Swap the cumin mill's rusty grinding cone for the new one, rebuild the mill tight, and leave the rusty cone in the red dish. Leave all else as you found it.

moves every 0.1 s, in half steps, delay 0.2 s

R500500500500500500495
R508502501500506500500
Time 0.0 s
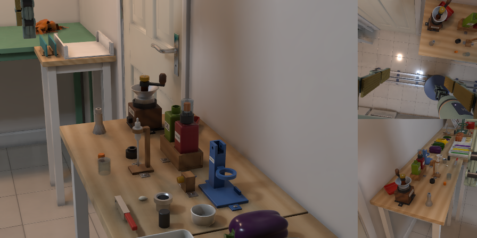C521 R391584643500600500535500406176e352426559

R519504501500514500480
R543512505500528500500
R567518506500544500473
R589526509500560500500
R604528511500568500470
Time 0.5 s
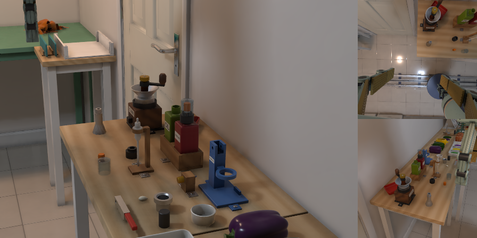C521 R399586644500600500515500401147e357428562

R611530509501572498500
R613530510502574496471
R611528509500574496500
R610528511500574496471
R612530512500574496500
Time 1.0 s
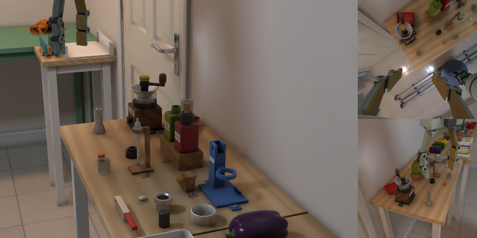C521 R425593646498600500457499410102e372435569

R611530509500574494471
R613530510500574494500
R611530509502574494475
R606528510502570494500
R596526510502564494488
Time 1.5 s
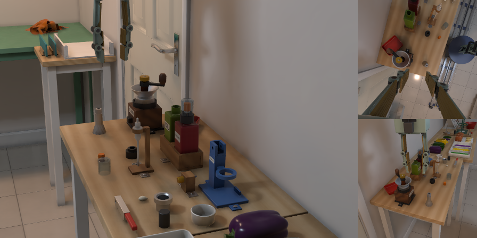C521 R454601649498600499409498458058e390447576

R574520509500550496500
R548514505500532496500
R524506504502516494500
R508502501
hold
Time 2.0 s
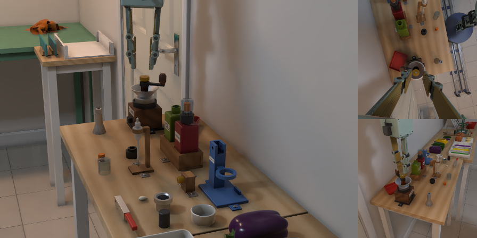C521 R474606651498600499400498503040e405458580

hold
hold
hold
hold
R500508500
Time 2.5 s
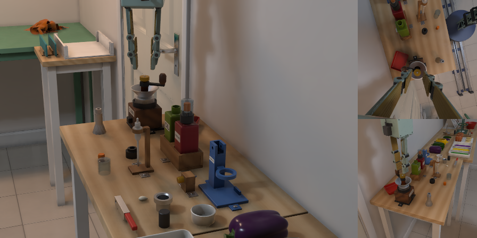C521 R474606651500600500400500503040e404458580

R501518503
R501532503
R499540502
R498536499
R500524500500500500500
R500510500
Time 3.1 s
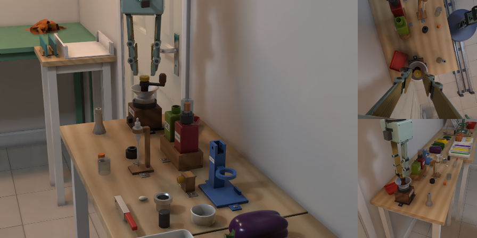C521 R474612651500600500400500503040e406460582

hold
hold
R500500500500500500460
hold
hold
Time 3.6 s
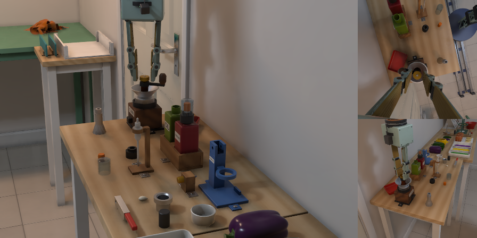C521 R474616651500600500400500503040e407462583

hold
hold
hold
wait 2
R500500500500466500500
R500500500500432500500
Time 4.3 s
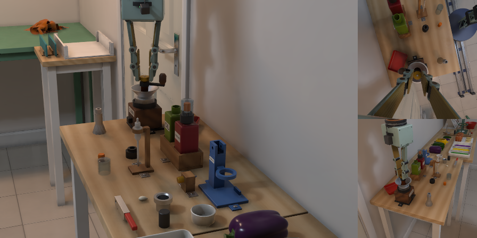C521 R474616651500600500400500503027e407462583

R500500500500416500500
R500500500500416500500
R500500500500416500500
R500500500500418500500
R500498500500418500500
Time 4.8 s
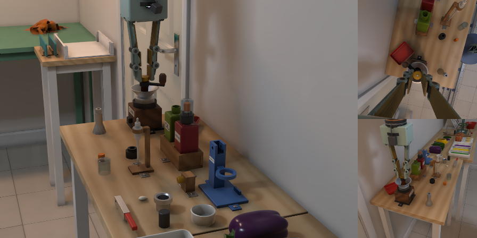C521 R474616651500600500417500444027e407462583

R500498500500418500500
R500498500500418500500
R500498500500418500500
R500498500500418500500
R500498500500418500500
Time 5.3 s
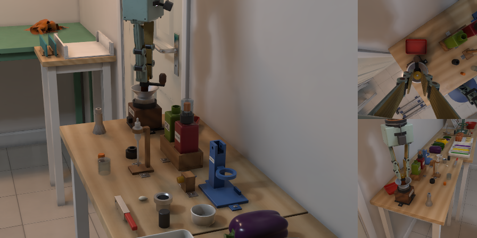C521 R474616651500600500479500402027e407462583

R500498500500416500500
R500498500500416500500
R500498500500418500500
R500498500500418500500
R500498500500418500500
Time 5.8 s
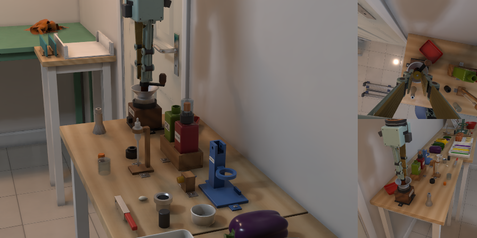C521 R474616651500600500553500415027e407462583

R500498500500418500500
R500498500500418500500
R500496500500418500500
R500496500500418500500
R500496500500418500500
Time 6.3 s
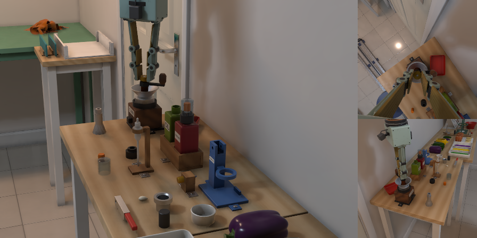C521 R474616651500600500597500475027e407462583

R500496500500418500500
R499496502500416500500
R499496502500416500500
R500496500500418500500
R500496500500418500500
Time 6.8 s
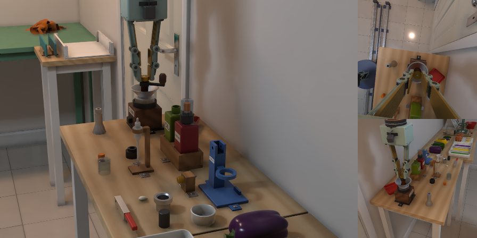C521 R475616651500600500591500542027e407462583

R500496500500418500500
R500496500500418500500
R500496500500418500500
R500496500500418500500
R500496500500418500500
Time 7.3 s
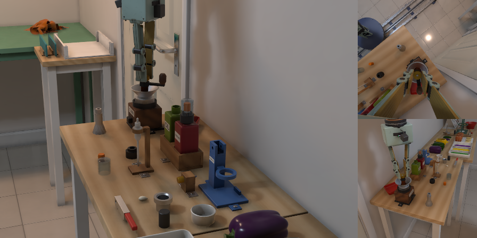C521 R475616651500600500529500596027e407462583

R500496500500418500500
R500496500500416500500
R500494500500422500500
R500494500500452500500
hold
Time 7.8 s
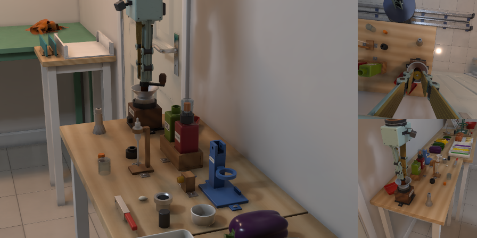C521 R475615651500600500461500592027e407462583

R500496500500498500500
hold
R500496500500500500512
hold
hold
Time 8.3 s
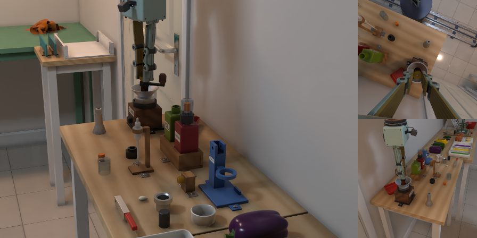C521 R475615651500600500442500582027e407462583

R498500499
R498502499500506500500
R500500500500534500500
R500500500500566500500
R500502500500582500500
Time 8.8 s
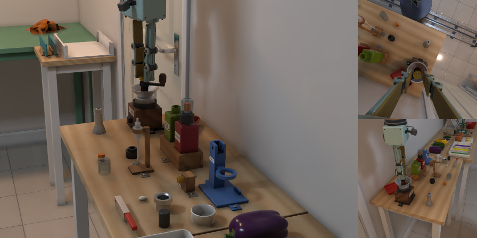C521 R474615651500600500444500583039e407461583

R500500500500584500500
R500500500500582500500
R500500500500584500500
R500500500500584500500
R500500500500584500500
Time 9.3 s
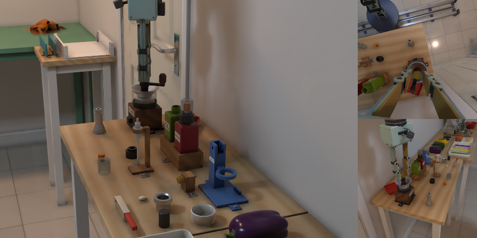C521 R475615651500600500509500600039e407462583

R500500500500584500500
R500500500500584500500
R500502500500582500500
R500502500500582500500
R500500500500584500500
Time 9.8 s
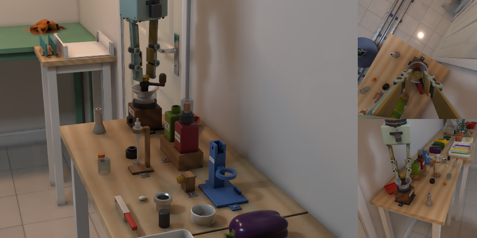C521 R475615651500600500582500558039e407461583

R500500500500584500500
R500500500500582500500
R500500500500582500500
R500500500500584500500
R500500500500584500500
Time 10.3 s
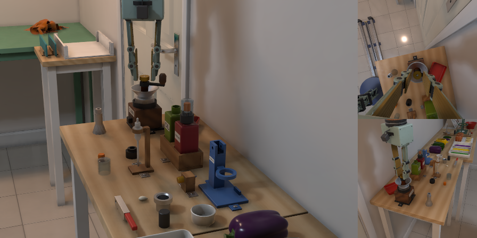C521 R475615651500600500600500492039e407461583

R500500500500584500500
R500500500500584500500
R500500500500582500500
R500502500500582500500
R500502500500584500500
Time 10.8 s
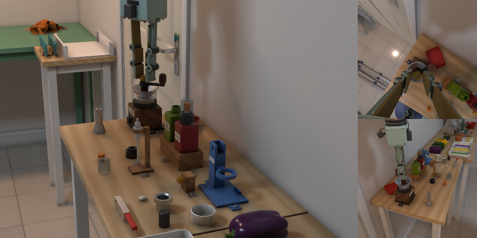C521 R475615651500600500559500419039e407462583

R500500500500584500500
R500500500500584500500
R500500500500582500500
R500500500500582500500
R500500500500584500500
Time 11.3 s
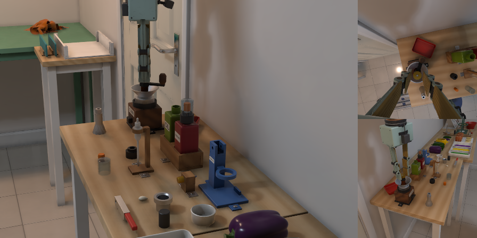C521 R475615651500600500486500401039e407462583

R500500500500584500500
R500502500500580500500
R500502500500554500500
R500500500500528500461
hold
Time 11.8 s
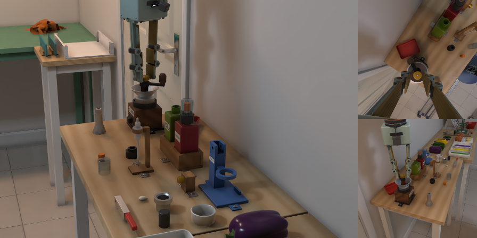C521 R475615651500600499426499433039e407462583

hold
hold
hold
hold
R499500502500494500500
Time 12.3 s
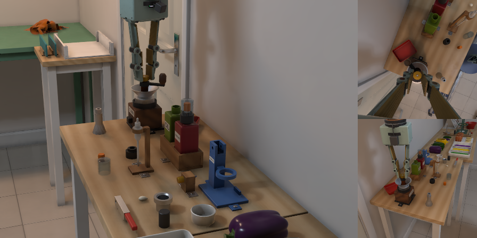C521 R475615651500600499418499442027e407462583

R500500500500466500500
R500500500502436501500
R500500500502422501500
R500500500500420500500
R499500502500420500500
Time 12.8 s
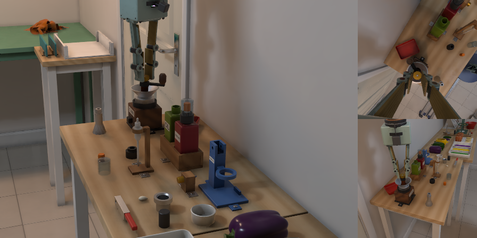C521 R475615651500600500435500424027e407462583

R500498500500418500500
R500498500500418500500
R500498500500418500500
R500498500500420500500
R500498500500418500500
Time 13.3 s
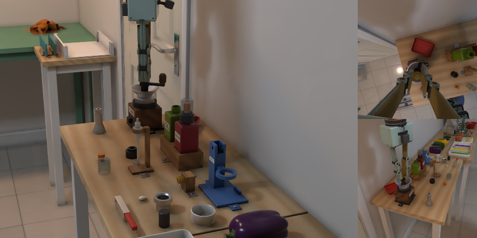C521 R475615651500600500512500401027e407462583

R500498500500418500500
R500498500500418500500
R500498500500420500500
R500498500500420500500
R500498500500418500500
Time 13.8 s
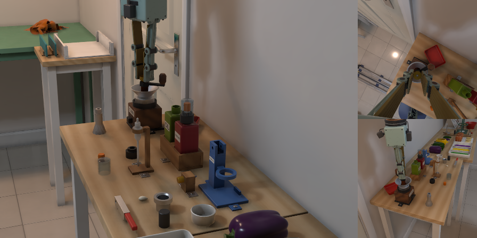C521 R475615651500600500572500430027e407462583

R500498500500418500500
R500498500500418500500
R500498500500420500500
R500496500500420500500
R500496500500418500500
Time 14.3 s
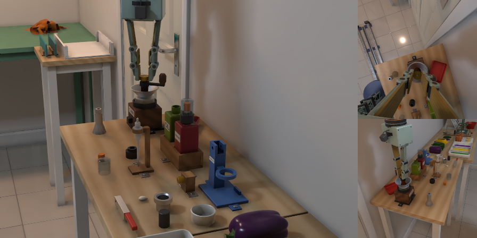C521 R474615651500600500600500506027e407462583

R500496500500418500500
R500496500500418500500
R500496500500420500500
R500496500500420500500
R500496500500418500500
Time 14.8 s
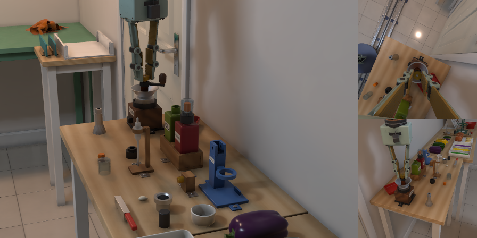C521 R474615651500600500574500567027e407461583

R500496500500418500500
R500496500500420500500
R500496500500418500500
R500496500500418500500
R500496500500420500500
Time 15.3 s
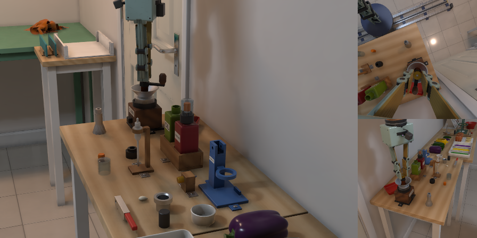C521 R474615651500600500501500600027e407461583

R500496500500422500500
R500496500500446500500
R500496500500478500500
R500496500500496500500
hold
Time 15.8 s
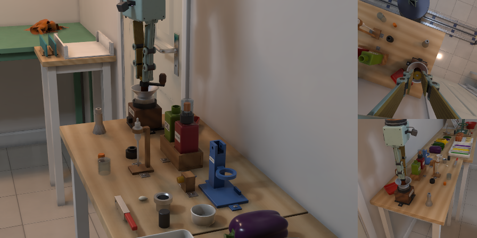C521 R474615651500600500443500582027e407461583

R500496500500500500512
hold
hold
R500498500
R500502500500502500500
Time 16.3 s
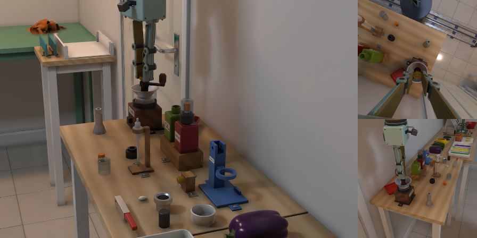C521 R474615651500600500442500582039e407461582

R500500500500528500500
R500500500500560500500
R500500500500580500500
R500502500500584500500
R500502500500584500500
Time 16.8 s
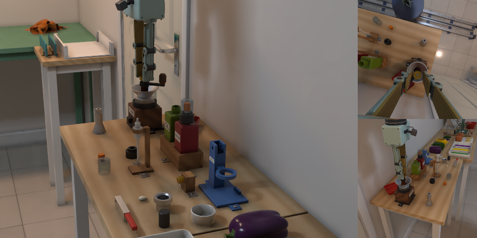C521 R475615651500600500468500595039e407461583

R500500500500584500500
R500500500500584500500
R500500500500584500500
R500500500500582500500
R500500500500582500500
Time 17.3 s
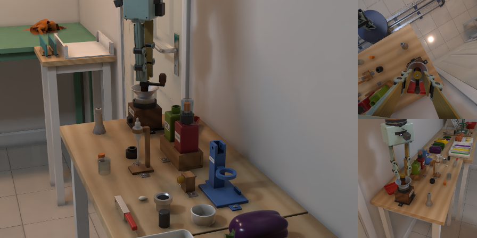C521 R475615651500600500537500593039e407461583

R500500500500584500500
R500502500500584500500
R500500500500582500500
R500500500500584500500
R500500500500584500500
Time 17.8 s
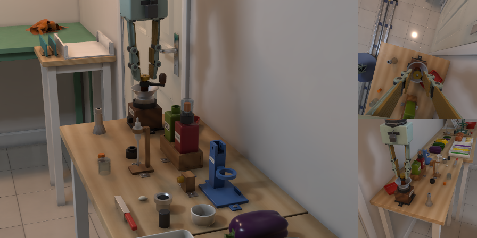C521 R475615651500600500594500533039e407461583

R500500500500584500500
R499502502500582500500
R500502500500582500500
R500500500500584500500
R500500500502584501500
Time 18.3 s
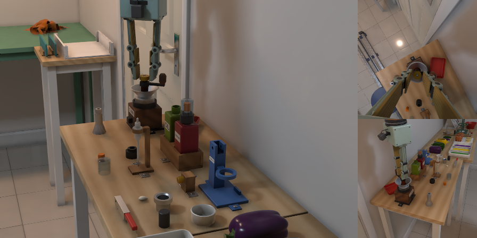C521 R475615651500600500594500465039e407462583

R500500500502584501500
R500500500500584500500
R500500500500582500500
R500500500500582500500
R500500500500584500500
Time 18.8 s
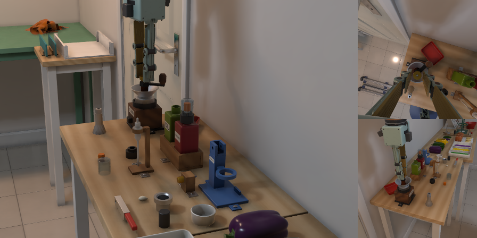C521 R475615651500600500535500406039e407462583

R500500500500584500500
R500502500500584500500
R500502500500584500500
R500500500500582500500
R498500499500580500500
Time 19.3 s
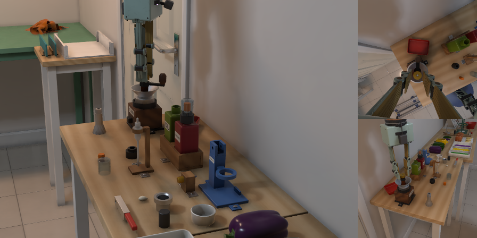C521 R475615651500600500466500406039e407462583

R500500500500560500500
R500500500500534500461
hold
R500500500500502500500
hold
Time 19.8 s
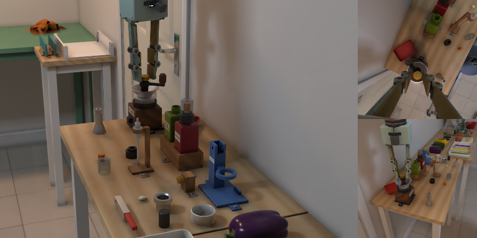C521 R474615651500600500418500442039e407462583

hold
hold
hold
hold
R500500500500498500500
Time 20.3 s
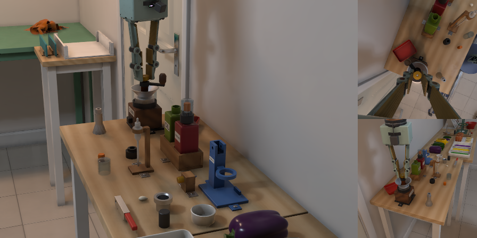C521 R474615651500600500418500442027e407462583

R500500500500474500500
R500500500500442500500
R500500500500422500500
R500500500500418500500
R500500500500418500500
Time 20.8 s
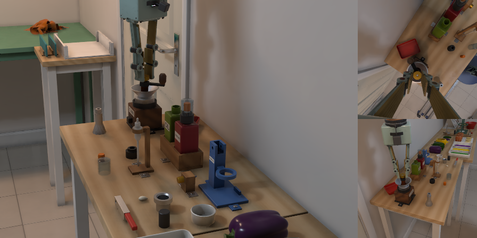C521 R474615651500600500444500417027e407462583

R500498500500418500500
R500498500500420500500
R500498500500420500500
R500498500500418500500
R500498500500418500500
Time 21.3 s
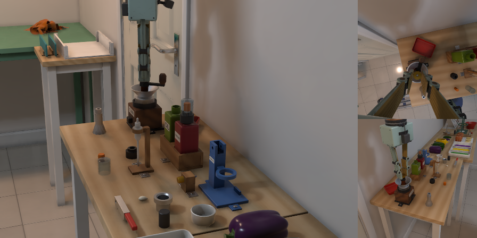C521 R474615651500600500516500401027e407461583

R500498500500420500500
R500498500500418500500
R500498500500418500500
R500498500500418500500
R500498500500420500500
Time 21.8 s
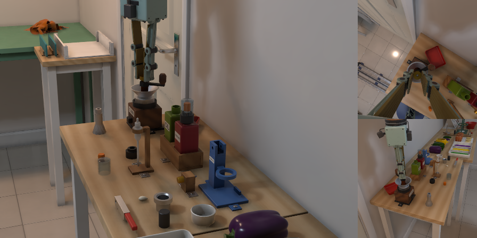C521 R474615651500600500579500439027e407461583

R500498500500420500500
R500498500500418500500
R500498500500418500500
R500496500500420500500
R500496500500420500500
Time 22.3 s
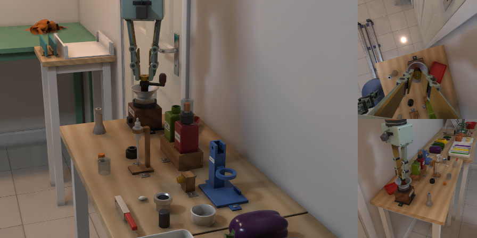C521 R475615651500600500599500510027e407461583

R500496500500418500500
R500496500500418500500
R500496500500418500500
R500496500500418500500
R500496500500420500500
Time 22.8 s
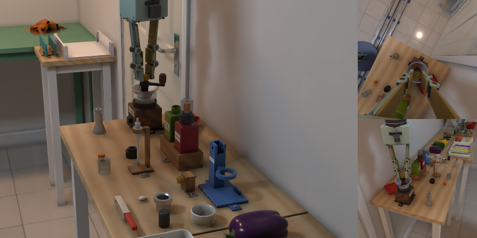C521 R475615651500600500566500576027e407462583

R500496500500420500500
R500496500500418500500
R500496500500418500500
R500496500500420500500
R500496500500420500500
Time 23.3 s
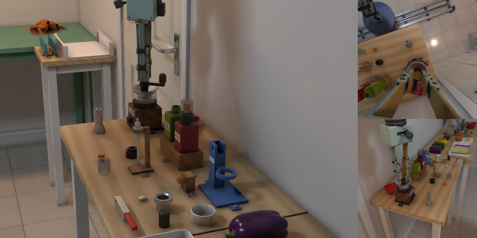C521 R475615651500600500503500600027e407462583

R500496500500418500500
R500496500500438500500
R500496500500472500500
hold
hold
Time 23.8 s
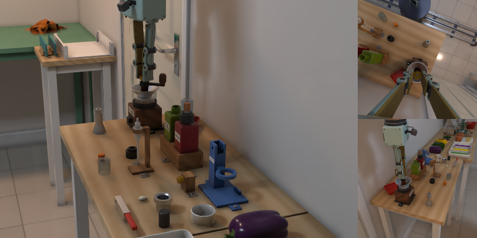C521 R475615651500600500443500582027e407462583

R500496500500500500512
hold
hold
hold
R500502500500508500500
R500500500500538500500
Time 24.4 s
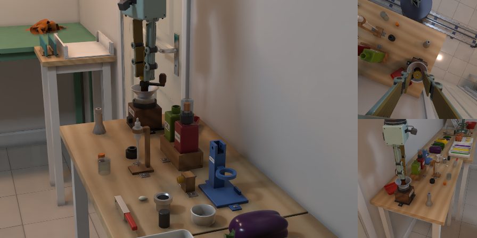C521 R475614651500600500442500582039e407461583

R500500500500568500500
R500500500500582500500
R498502499500584500500
R498500499500584500500
R500500500500584500500
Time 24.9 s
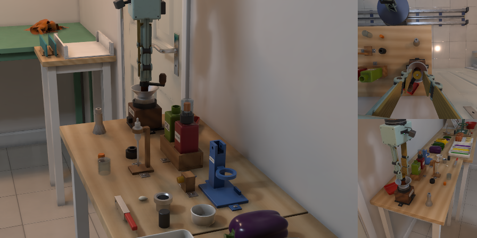C521 R475614651500600500488500599039e407461583

R502500501500584500500
R500500500500584500500
R500500500500584500500
R500500500500582500500
R500502500500582500500
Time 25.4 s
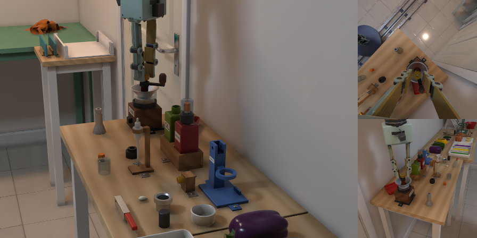C521 R474614651500600500567500574039e407461583

R500500500500584500500
R500500500500584500500
R500500500500584500500
R500500500500584500500
R500500500500582500500
